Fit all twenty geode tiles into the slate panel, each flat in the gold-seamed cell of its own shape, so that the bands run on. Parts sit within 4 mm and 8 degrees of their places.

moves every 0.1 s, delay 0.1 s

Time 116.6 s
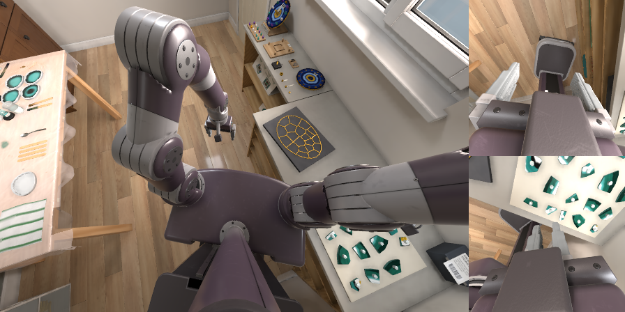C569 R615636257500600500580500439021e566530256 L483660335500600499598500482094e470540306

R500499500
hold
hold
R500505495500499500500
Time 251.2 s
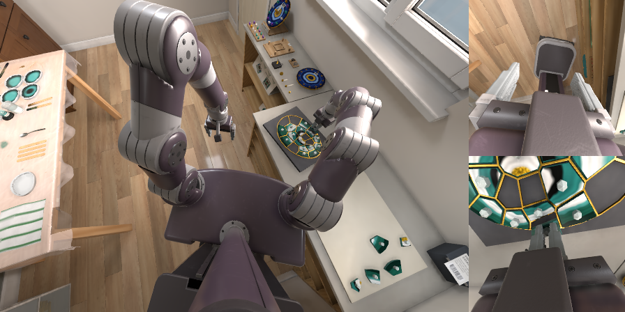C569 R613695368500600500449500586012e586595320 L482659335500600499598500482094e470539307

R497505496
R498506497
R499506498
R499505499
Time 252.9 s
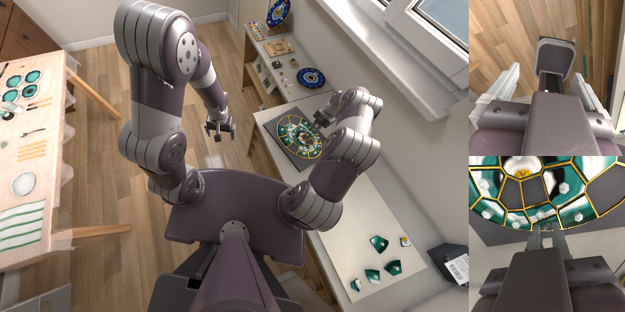C569 R613694366500600500449500586021e586593320 L482659335500600499598500482094e470539307

R513491461500516500500
R517494448500522500500
R520496440500525500500
R521498437499526500500
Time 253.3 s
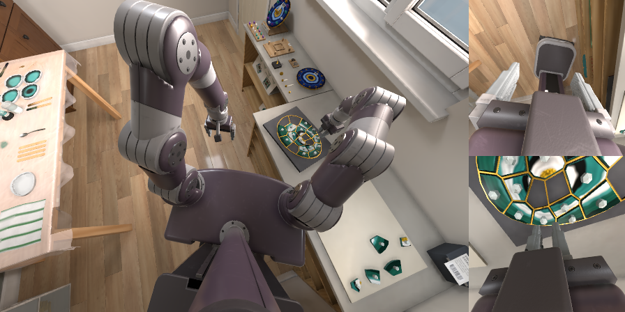C569 R618690352500600500469500595021e589583312 L482659335500600499598500482094e470539307

R521499436499527500500
R521499436499527499500
R522499436499527499500
R522499436499527500500
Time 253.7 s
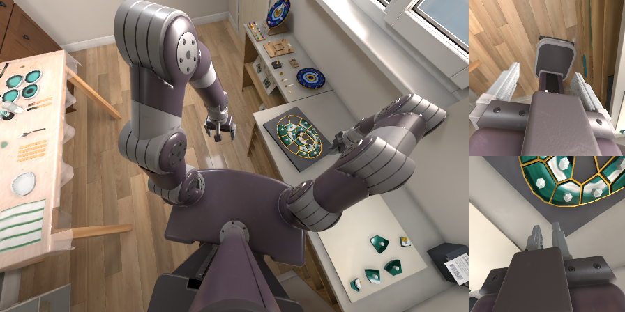C569 R627690326500600501507499600021e597576299 L482659335500600499598500482094e470539307

R521499436499527500500
R521499436499527500500
R522499436499527500500
R522499436499527500500
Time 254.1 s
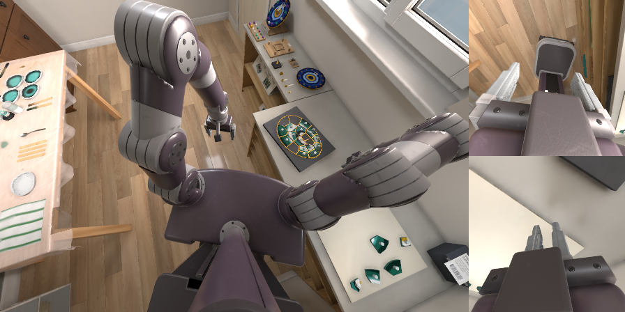C569 R636690300500600501544499590021e604573283 L482659335500600499598500482094e470539307

R521499436499527499500
R521499436499527499500
R522499436499527500500
R522499436499527500500
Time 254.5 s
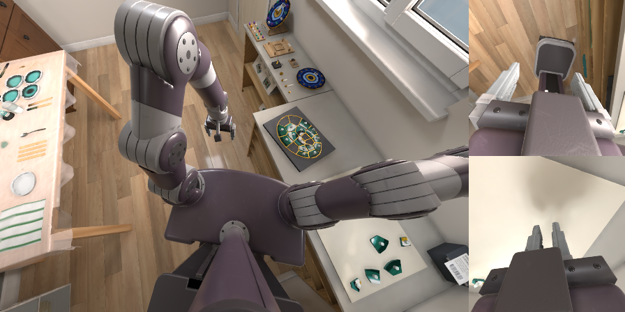C569 R645690273500600501575499566021e609573266 L482659335500600499598500482094e470539308

R523499436499527500500
R522500436498527500500
R523499436498527500500
R522501438499526499500
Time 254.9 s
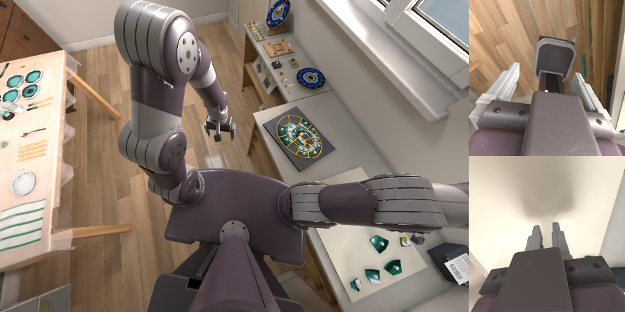C569 R654690247500600501594500533021e613577250 L482659335500600499598500482094e470539308

R520505442499524499500
R516509453499519500500
R511512468499513500500
R506511482499508499500
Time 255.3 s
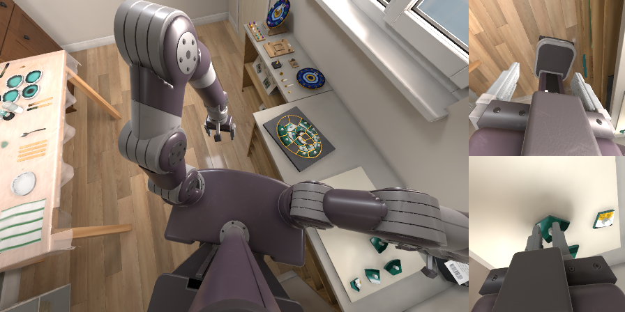C569 R662692224500600501600500500021e616584237 L482659335500600499598500482094e470539308

R502506493
R500501498
hold
hold
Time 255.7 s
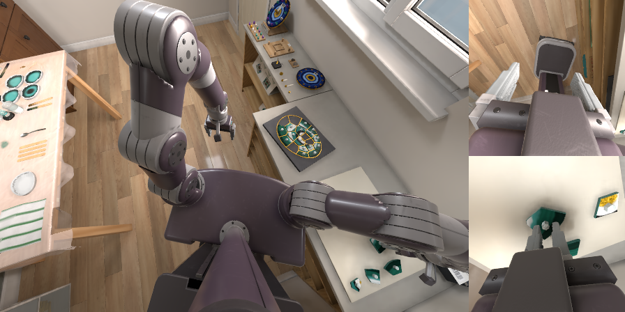C569 R664695219500600500600500493021e617589234 L482659335500600499598500482094e470539308

R498506500500499500500
R496513500
R496514500500499500500
R498511500
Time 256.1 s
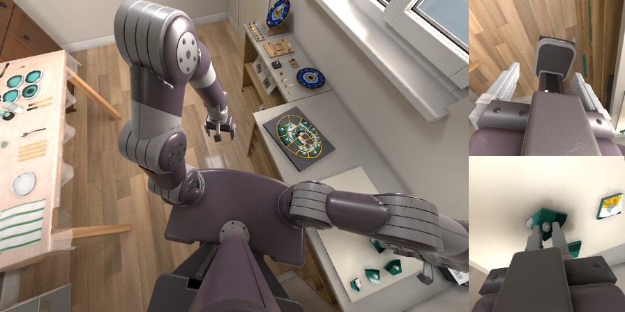C569 R663698219500600500600500494021e617591234 L482659335500600499598500482094e470539308

hold
R499501501
hold
hold
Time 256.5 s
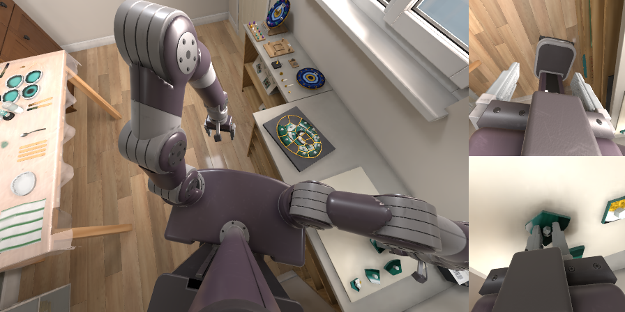C569 R663701219500600500600500495021e617593234 L482659335500600499598500482094e470539308

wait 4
R499499501
hold
hold
hold
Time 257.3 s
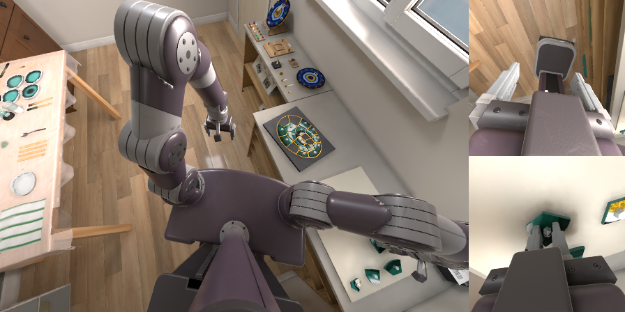C569 R663701220500600500600500495021e618593234 L482659335500600499598500482094e470539308

R499499500500500500479
hold
hold
hold
R499493500
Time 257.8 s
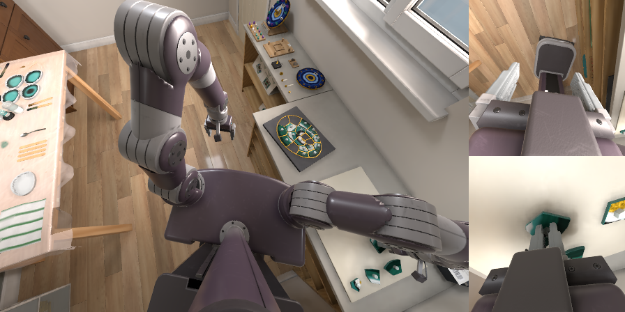C569 R663701220500600500600500495012e618593234 L482659335500600499598500482094e470539308

R499482500
R498474503500498500500
R495474510500496500500
R489479523500492500500
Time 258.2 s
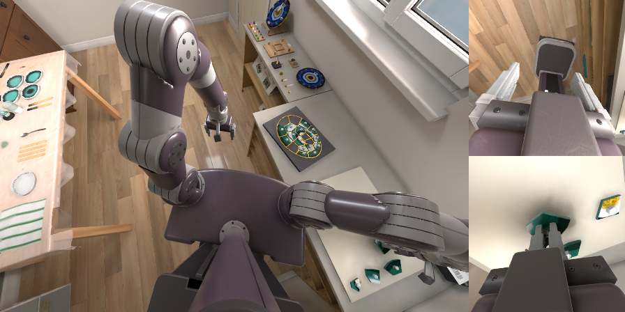C569 R663694221501600500600499496012e616588235 L482659335500600499598500482094e470539308

R483485537500486500500
R477491549500482501500
R473496556500479501500
R472498559501478501500
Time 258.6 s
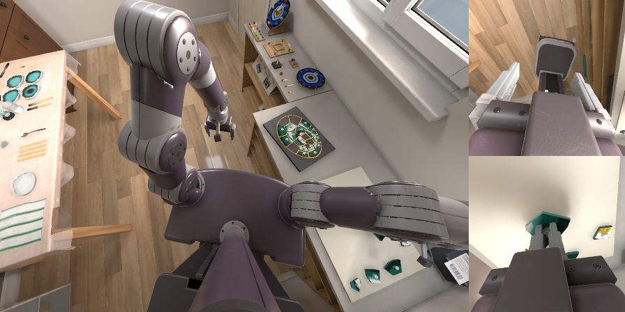C569 R655688237500600499599500517012e613577243 L482659335500600499598500482094e470539308

R472499560501477500500
R471499560501477500500
R471500560501477501500
R472499560501477501500
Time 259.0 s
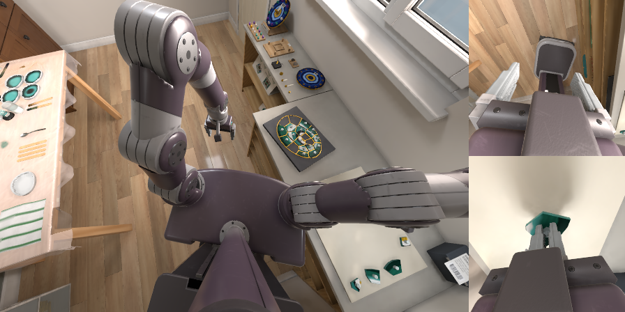C569 R644688262501600499588500548012e609572258 L482659335499600499598500482094e470539308

R472500560501477500500
R472499560501477500500
R472499559501478501500
R472499559501478501500
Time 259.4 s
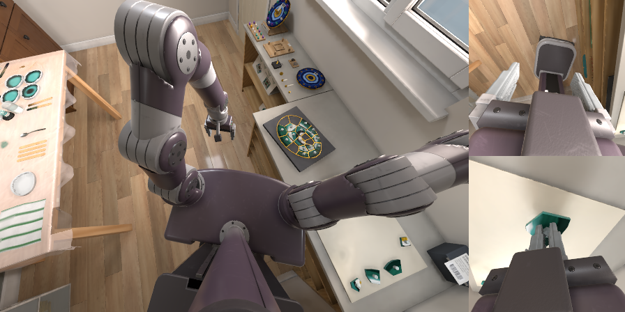C569 R633688287501600499568500574012e604569274 L482659335499600499598500482094e470539307

R472500560501477500500
R472500560501477500500
R472500560501477501500
R472499561501477501500
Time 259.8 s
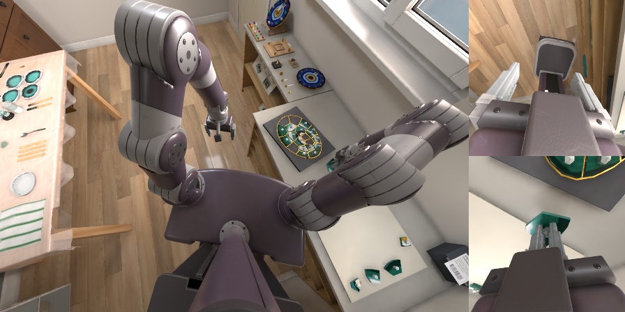C569 R622689312501600499541501591012e597570291 L482659335499600499598500482094e470539307

R472499561501477501500
R472500560501478500500
R473500560501478500500
R473499561501477501500
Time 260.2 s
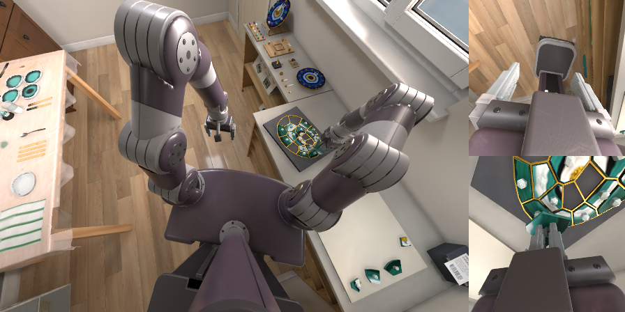C569 R611689337501600499509501600012e588573305 L482659335500600499598500482094e470539307

R472499561501477501500
R472500561501477501500
R472500561501477500500
R474501558502478500500
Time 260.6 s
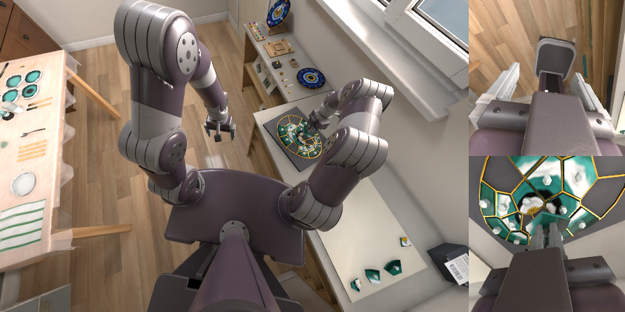C569 R600689362500600498476502597012e580581318 L482659335500600499598500482094e470539307

R475503554502480500500
R480506544501483501500
R486508531501488500500
R492510517501494500500
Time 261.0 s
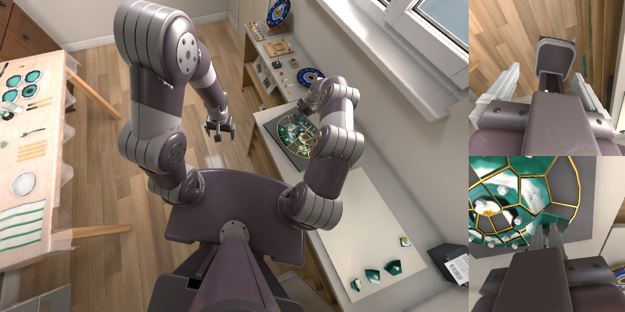C569 R591691383500600499452501587012e573594327 L482659335500600499598500482094e470539307

R497511506501498500500
R499509501
hold
hold
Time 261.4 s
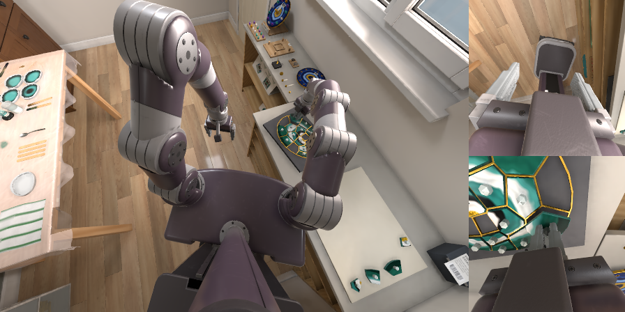C569 R590695386500600500449500586012e572601329 L482659334500600499598500482094e470539307

hold
hold
hold
R500499498
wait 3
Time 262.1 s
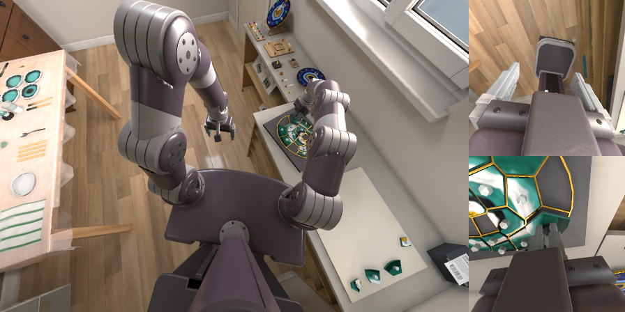C569 R590695386500600500449500586012e572601329 L482659335500600499598500482094e470539307

R499502499500499500500
R498505498
R498507498
R499506499
R499505499
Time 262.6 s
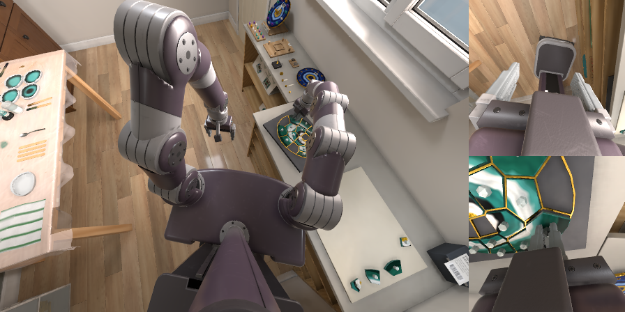C569 R589697385500600500448501585012e572603329 L482659335500600499598500482094e470539307

R499504499
hold
R500500499
hold
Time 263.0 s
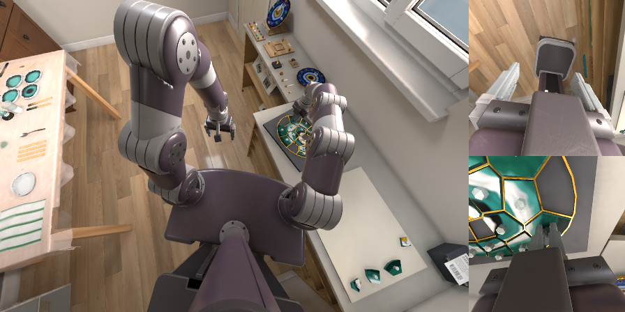C569 R589699385500600500448500585012e572604330 L482659335500600499598500482094e470539307

hold
R500500499500500500510
R500500499500500500509
hold
hold
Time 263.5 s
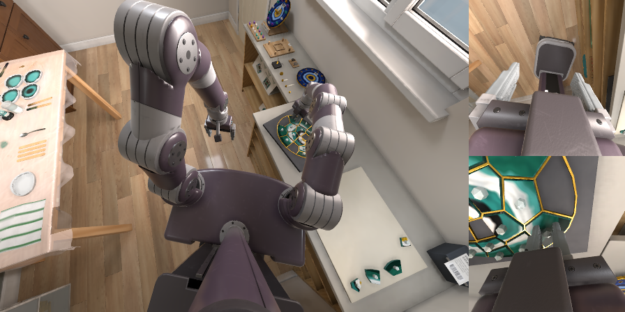C569 R589699385500600500448500585021e572605330 L482659335500600499598500482094e470539307

R499492499
R499482499
R501477496500502500500
R505479490500505500500
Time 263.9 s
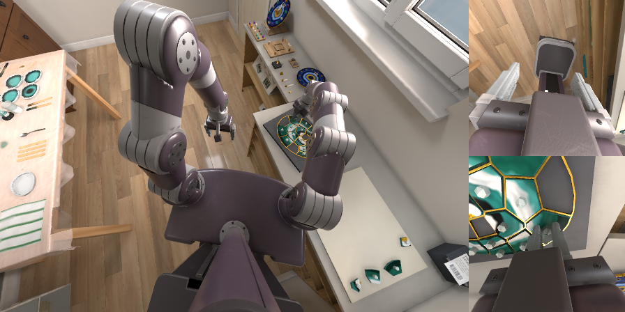C569 R589696385500600500448500585021e572602329 L482659335500600499598500482094e470539307

R512485478499511501500
R521490465499519502500
R528493454499525502500
R532496447499529502500
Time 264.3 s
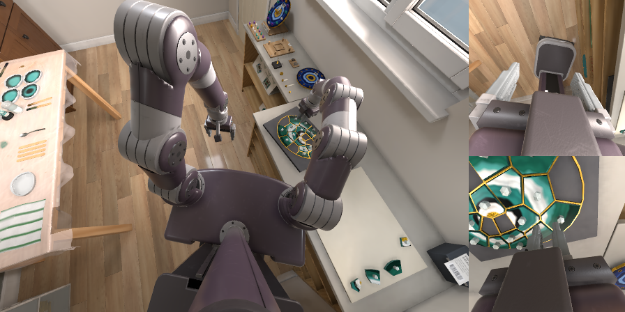C569 R594690377499600500462500593021e575591325 L482659334500600499598500482094e470539307

R533498444499530502500
R533499443499531502500
R533499444499531502500
R534499444499531502500
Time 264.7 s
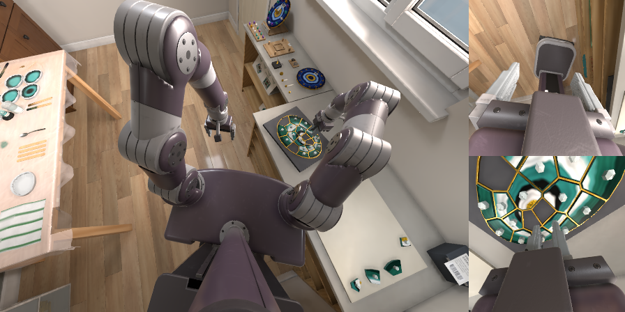C569 R608689355495600501504499600021e585581314 L482659335500600499598500482094e470539307

R534498444500531502500
R534499444500531502500
R534499444500531502500
R534499445500531501500
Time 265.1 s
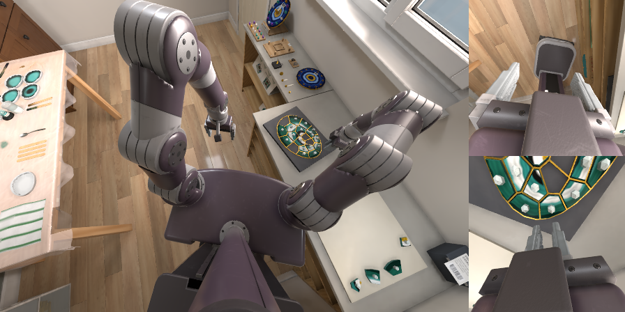C569 R622689332493600504547500588021e596576301 L482659335500600499598500482094e470539307

R534499445501530501500
R534499445501530501500
R535499444501531501500
R536499445501531501500
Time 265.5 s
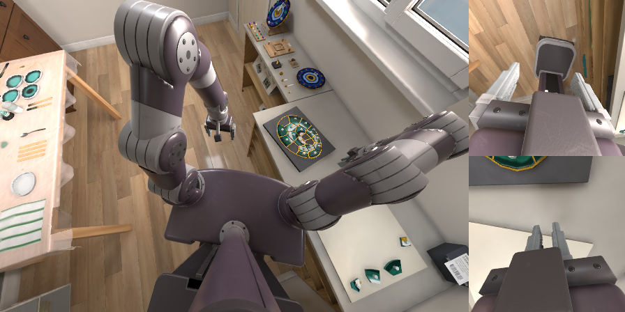C569 R636689309493599510580500560021e605575285 L482659335500600499598500482094e470539307

R536499445501531500500
R536499445501531500500
R535499444502531500500
R536499444502531499500
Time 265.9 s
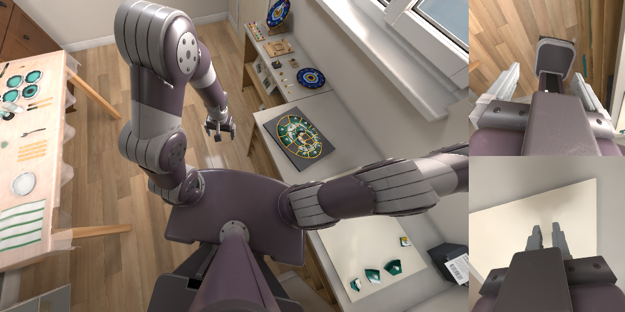C569 R651689287497599515598500520021e612576269 L482659335500600499598500482094e470539308

R536499444502531499500
R537499444501531499500
R537499444501531499500
R537499444501531499500
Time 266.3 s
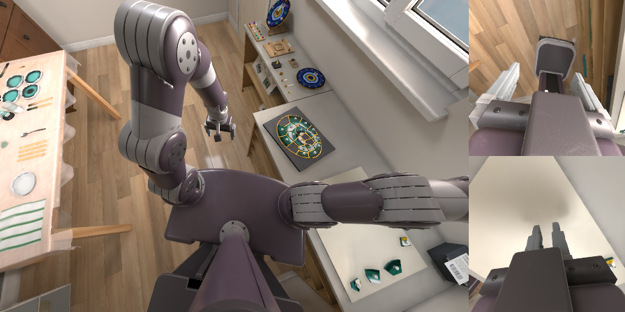C569 R666689264504598518597500475021e617581254 L482659335500600499598500482094e470539308

R537499443502531498500
R537499443501531498500
R536501445501530498500
R534505448501528498500
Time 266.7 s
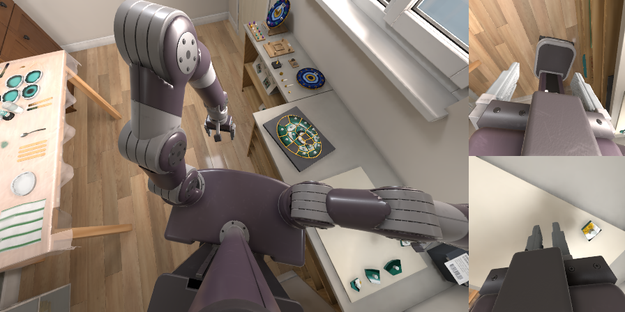C569 R681688240513598517577501436021e620589241 L482659335500600499598500482094e470539308

R527509457500523497500
R518513471500516498500
R510511484500509498500
hold
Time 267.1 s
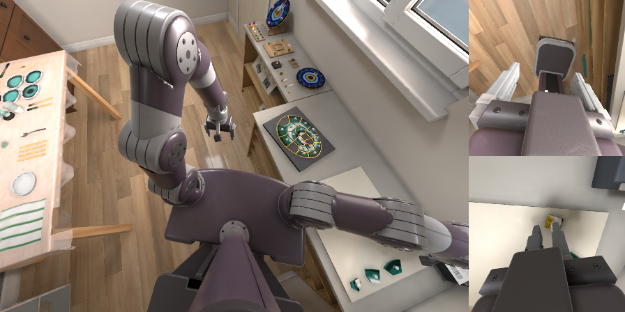C569 R692692223520597513552501415021e622602233 L482659335500600499598500482094e470539308

R501500499499501499500
hold
hold
R499507499
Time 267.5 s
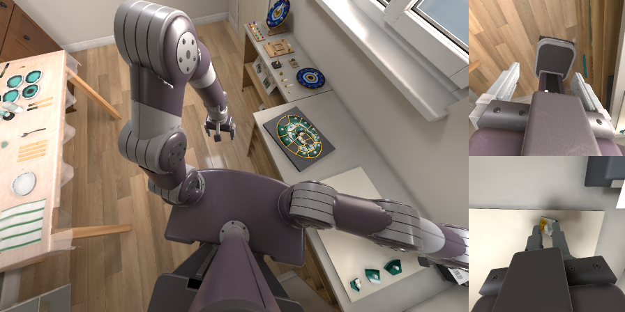C569 R693693221521597512549500413021e622605232 L482659335500600499598500482094e470539308

R498514499
R498515499
R498511500
R499505500
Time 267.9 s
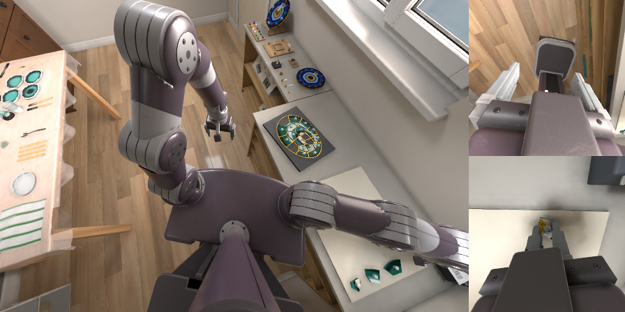C569 R693698221521597512550500413021e622609232 L482659335500600499598500482094e470539308

hold
hold
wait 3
R498499501
hold
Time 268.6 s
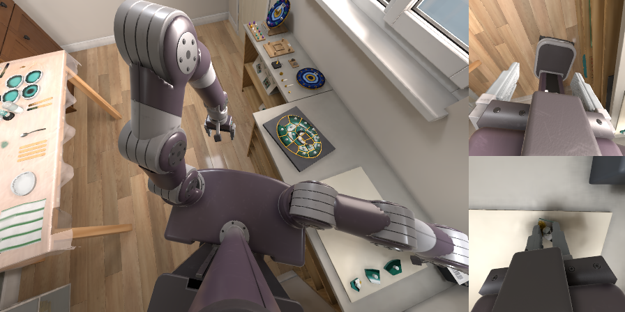C569 R693700221521597512549500413021e622611232 L482659335500600499598500482094e470539308

hold
R499499501
hold
R499498500500500500479
R499498500
hold
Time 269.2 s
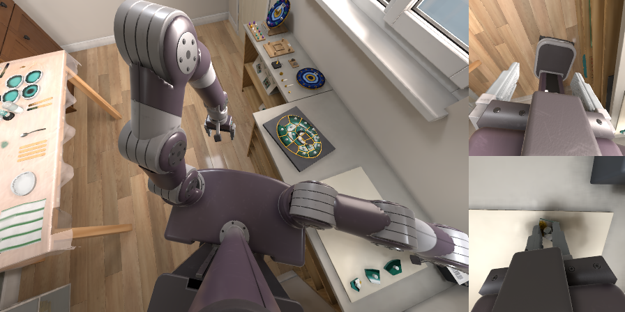C569 R693700221521597512550500413013e622611232 L482659335500600499598500482094e470539308

hold
R499497500
R499487500
R498477501
R494474506500498500500
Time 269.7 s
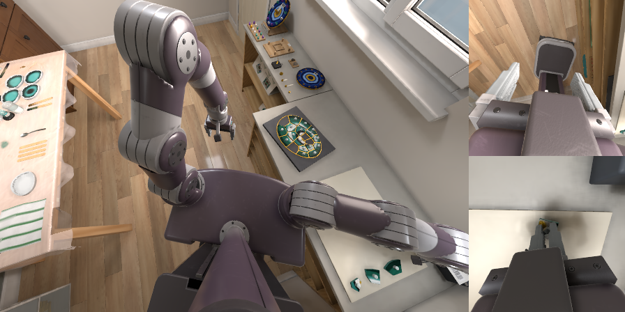C569 R693698221521597512549500413012e622609232 L482659335500600499598500482094e470539308

R489477514500494500500
R481482528500488500500
R473488540500482501500
R467493548500479501500
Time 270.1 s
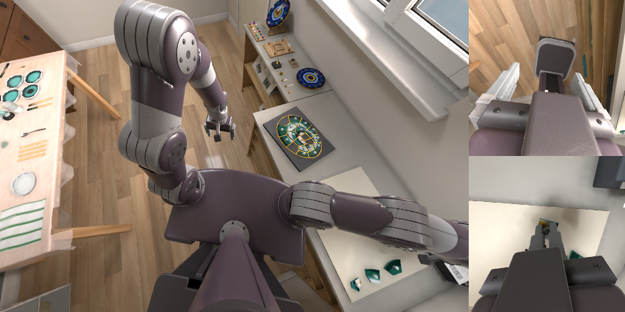C569 R689689227521597513557499418012e621595235 L482659335500600499598500482094e470539308

R463497552501477501500
R462499554501476501500
R462500554501475501500
R462499554500475501500
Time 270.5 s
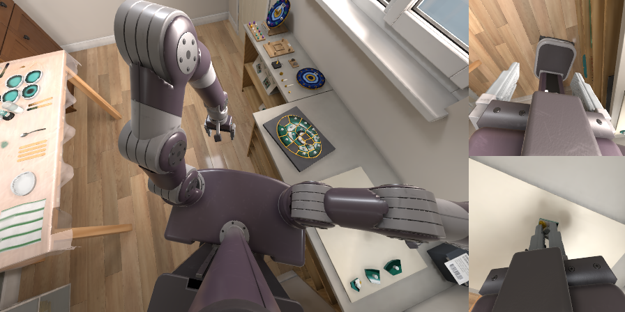C569 R675688248515597519580499439012e618583245 L482659335499600499598500482094e470539308

R462499554500476500500
R462499554501476500500
R462499554501476501500e493489530 Le500500499
R462499554501475501500
